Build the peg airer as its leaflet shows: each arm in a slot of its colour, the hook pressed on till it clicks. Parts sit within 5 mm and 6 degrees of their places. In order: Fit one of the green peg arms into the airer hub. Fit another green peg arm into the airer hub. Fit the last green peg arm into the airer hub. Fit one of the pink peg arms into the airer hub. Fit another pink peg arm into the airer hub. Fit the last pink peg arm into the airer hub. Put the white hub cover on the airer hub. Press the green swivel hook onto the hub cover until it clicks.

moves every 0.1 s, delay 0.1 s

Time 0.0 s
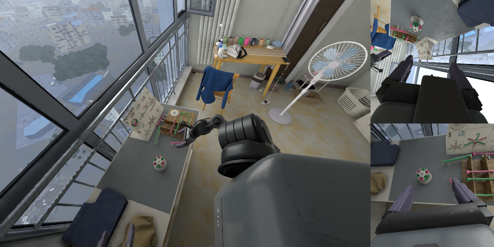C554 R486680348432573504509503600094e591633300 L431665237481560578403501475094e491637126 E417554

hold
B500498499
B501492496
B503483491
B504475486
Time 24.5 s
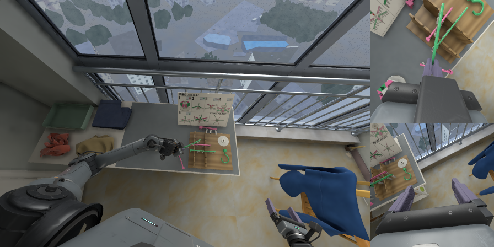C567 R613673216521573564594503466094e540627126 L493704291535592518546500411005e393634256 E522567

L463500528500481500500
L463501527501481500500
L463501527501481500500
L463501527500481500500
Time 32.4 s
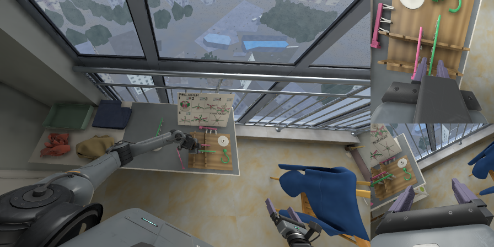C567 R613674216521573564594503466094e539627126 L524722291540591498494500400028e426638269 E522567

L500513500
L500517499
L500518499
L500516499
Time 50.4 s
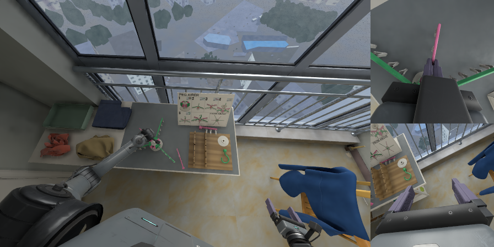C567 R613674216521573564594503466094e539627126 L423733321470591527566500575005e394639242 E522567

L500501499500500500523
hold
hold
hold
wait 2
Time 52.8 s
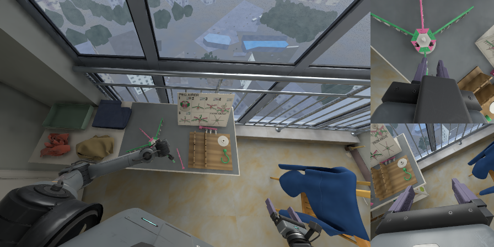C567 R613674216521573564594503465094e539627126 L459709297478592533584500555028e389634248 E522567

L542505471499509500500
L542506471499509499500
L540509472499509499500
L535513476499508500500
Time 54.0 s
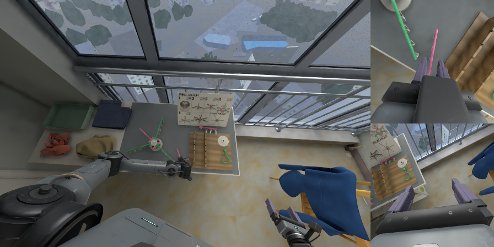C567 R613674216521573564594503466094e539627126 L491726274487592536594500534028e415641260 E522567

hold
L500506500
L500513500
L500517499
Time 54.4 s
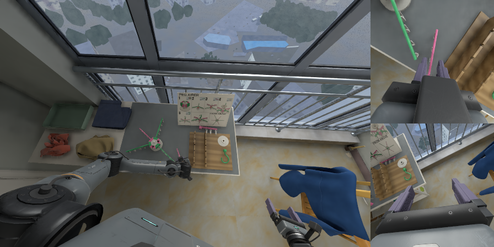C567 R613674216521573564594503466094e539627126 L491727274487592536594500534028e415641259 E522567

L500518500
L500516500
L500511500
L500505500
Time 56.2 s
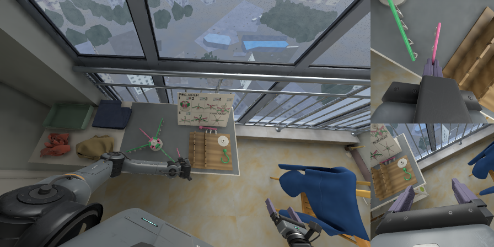C567 R613674216521573564594503466094e539627126 L491732274487592536594500534005e417641259 E522567

L499459501500501500500
L499458501500502500500
L497464504500504500500
L494472508500508501500
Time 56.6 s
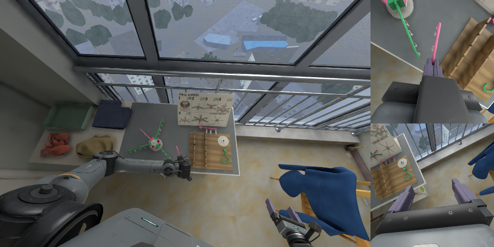C567 R613674216521573564594503466094e539627126 L491712274489593536595499531005e410639260 E522567

L491482512500512501500
L490490514500515500500
L489495515500517500500
L488497517501518500500
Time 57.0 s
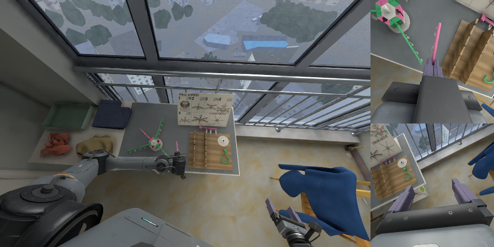C567 R613674216521573564594503466094e539627126 L487705280495593537599500512005e402637260 E522567

L488498517500519500500
L488498516500519500500e478489500
L488499515500518500500e480488503
L488499517500518500500
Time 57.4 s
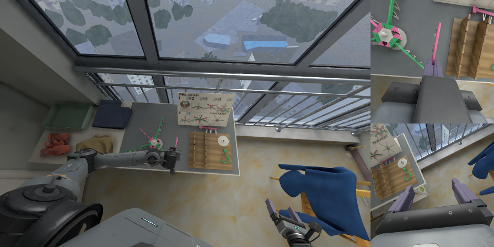C567 R613674216521573564594503466094e539627126 L482704287506592538599500483005e392632260 E522567

L488499516500518500500
L487500515500518500500
L488500516500518500500
L488500516500518500500
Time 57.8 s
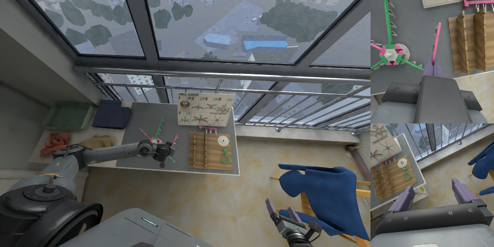C567 R613673216521573564594503466094e539627126 L476704294516592535590500457005e384626262 E522567

L488500515499518500500
L487501515499518500500
L487501516500518500500
L487501515500519499500
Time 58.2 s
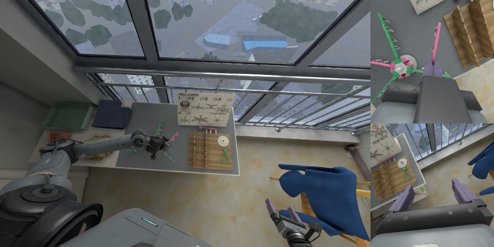C567 R613673216521573564594503466094e539627126 L471704301525593528575500433005e379618267 E522567

L488502515500519499500
L487503515500518500500
L488503515500518500500
L488504514500517500500
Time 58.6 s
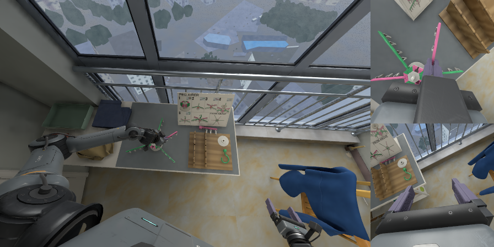C567 R613673216521573564594503466094e539627126 L465705307533592520553500415005e375612270 E522567

L489509512500515500500
L491515510500512500500
L495522506500508500500e508505504
L497528503500504500500e510509502
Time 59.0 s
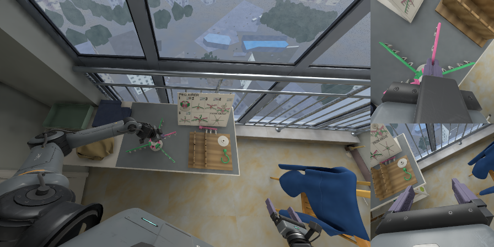C567 R613673216521573564594503466094e539627126 L461710313536592513534500406005e376610273 E522567

L499528502
L500525500
L500518499
L499511500
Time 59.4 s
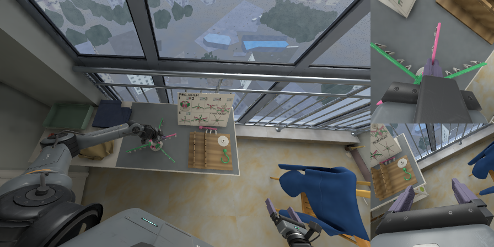C567 R613674216521573564594503465094e539627126 L460721313537592512531499405005e381615273 E522567

L499505500
L500501500
hold
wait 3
L500501500
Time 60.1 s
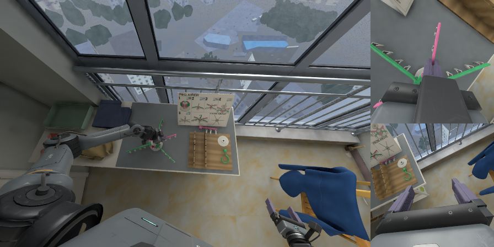C567 R613674216521573564594503466094e539627126 L460724313537592512532500405005e382617272 E522567

L501502501
L501503500500501500500
L500503500
L500503500
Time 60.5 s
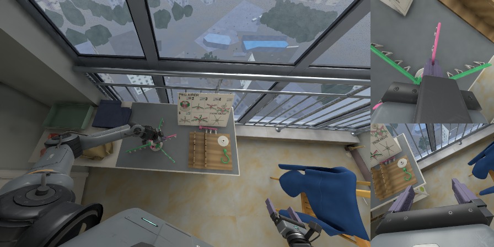C567 R613674216521573564594503466094e539627126 L460725313537592512531500405005e382617272 E522567

L500503500
L500505500
L500507500
L500510500
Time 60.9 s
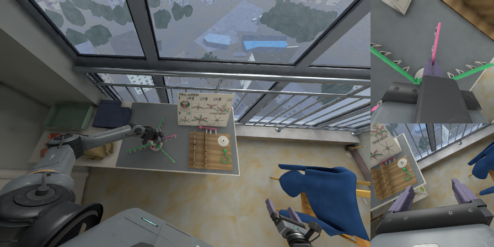C567 R613674216521573564594503466094e539627126 L460727313537592512531500405005e383618272 E522567

L500512500
L500512500
L500510500
L500506500
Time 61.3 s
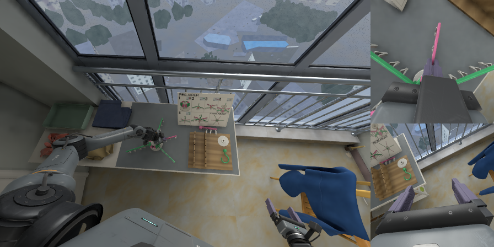C567 R613674216521573564594503466094e539627126 L460732313537592512531500405005e386620272 E522567

hold
hold
L500501500501500500530
hold
hold
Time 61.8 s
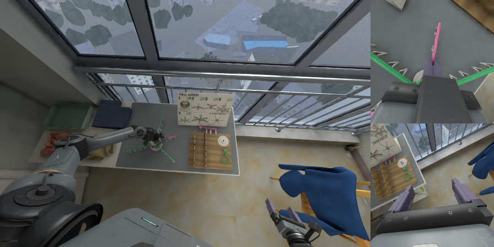C567 R613674216521573564594503466094e539627126 L460733313536593512531500405005e386621272 E522567

hold
hold
hold
hold
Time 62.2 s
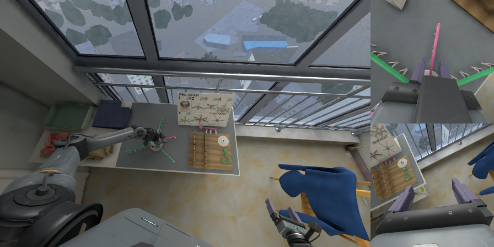C567 R613674216521573564594503466094e539627126 L460733313536592512531500405035e386621272 E522567

hold
L500495500
L500487500
L499477500
L500467500
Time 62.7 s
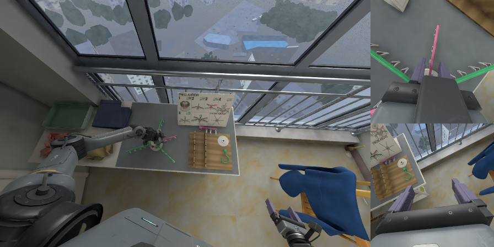C567 R613674216521573564594503466094e539627126 L460729313536592512531501405035e385620272 E522567

L500461501
L500459500
L500464500
L501473500
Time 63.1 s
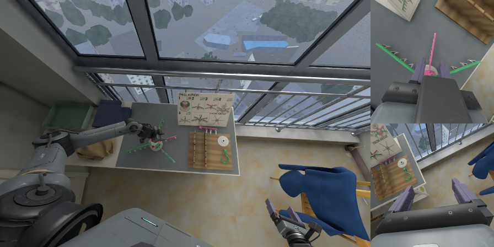C567 R613674216521573564594503466094e539627126 L460712313536592513531501405035e378612273 E522567

L501484501
L501494500
L500499500
hold
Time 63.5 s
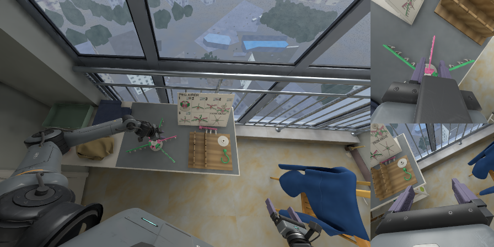C567 R613674216521573564594503466094e539627126 L461706313536592512531500405035e375608273 E522567

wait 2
B500501500
B503506500
B508515500
B513526500
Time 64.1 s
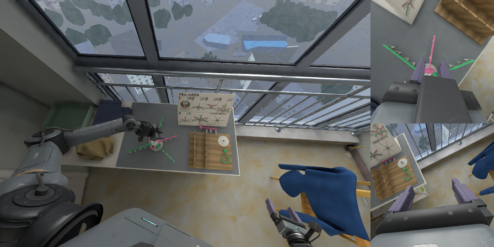C567 R613673216521574564594503466094e539627126 L461706313536592512531500405035e375608274 E522567

B518537500
B522545500
B525551500
B527554501
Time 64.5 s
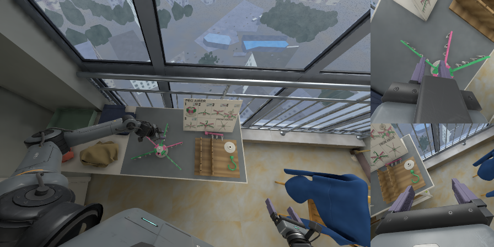C567 R611679220521573564594503465094e539632128 L459712317536592512531501405035e375614276 E522567

B528556501
B528556500
B527553500
B524548500
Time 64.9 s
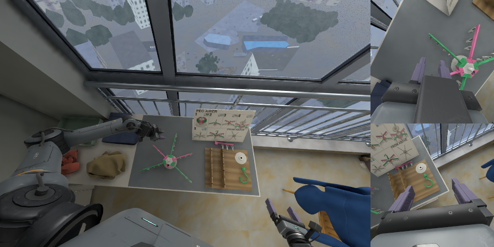C567 R612677221521573564594503466094e541630129 L459709319536592512531501405035e376612276 E522567

B520541500
B516532500
B511522500
B506512500
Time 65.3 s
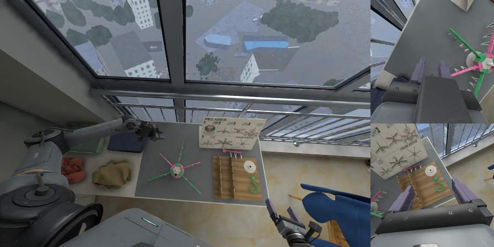C567 R612673219522573564594503465094e539627128 L461706317536592512530501405035e376608277 E522567

hold
hold
hold
hold
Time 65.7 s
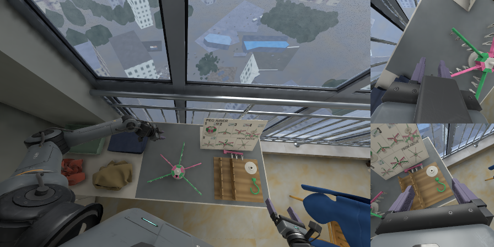C567 R618675217521573564594503466094e544628127 L465707314536592512531500405035e379609274 E522567

hold
R500504508498499501460
R499508518495498502460
R499513530492497503460
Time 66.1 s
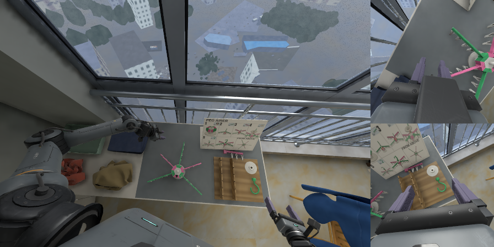C567 R613675220520575563594503466093e541627129 L462706316536592512530500405035e376608277 E522567

R498517538490496503460
R498522543489496504460e545518534
R497525545488496504472e546518543
R497526545487495503500e545515548
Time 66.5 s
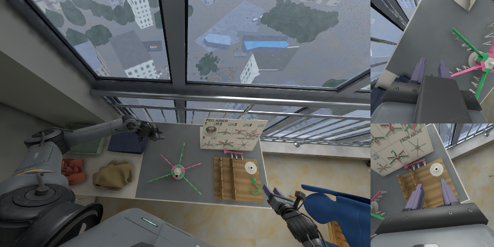C567 R616685237512585552596504472036e563635138 L465707314536592512531501405035e379609274 E522567

R498527544487495503500e540512552
R498529543488495503500e533509556
R498531542488495503500e526506557
R498532541488496503500e520503558
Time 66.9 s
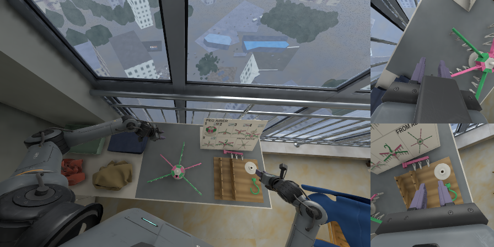C567 R615697257504593535598503479030e580641161 L465707314536592513531501405035e379609274 E522567

R498532541489496502500e515500557
R498533537490496502500e511497551
R497535531491497502500e509495545
R498537522494498501500e506495533
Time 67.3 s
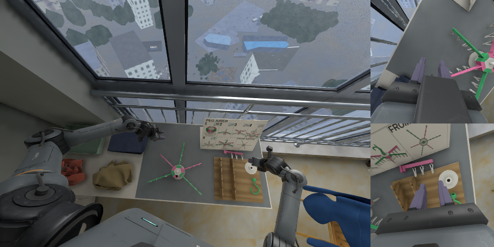C567 R615712274499598519599504484030e587641186 L465707314536592513531501405035e379610274 E522567

R499538513497498500500e504495522
R500537505499499500500e502497513
R500533501e500499509
R499526499
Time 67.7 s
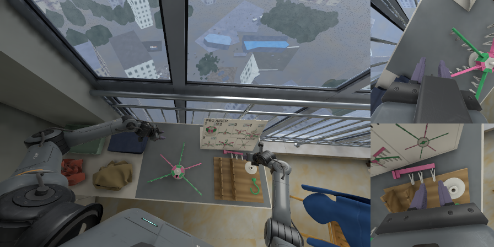C567 R614727279498599514599504486030e589638198 L465707314536592512531501405035e379609274 E522567

R499518500
R500510500
hold
hold
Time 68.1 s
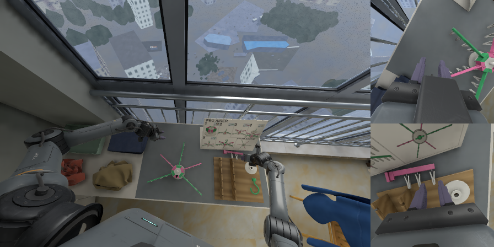C567 R614735279498599514599504486030e589638201 L465707314536592512531500405035e379609274 E522567

hold
R500505500499500500500
R500511499498500500500
R500515500498500500500
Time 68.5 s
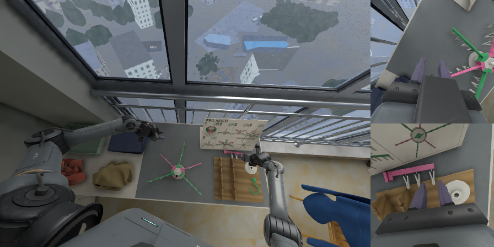C567 R614737279498599513599504486030e589638201 L465707314536592512531500405035e379609274 E522567

R500517499498500501500
R501516500
R501513500e502494515
R500510500e502494512
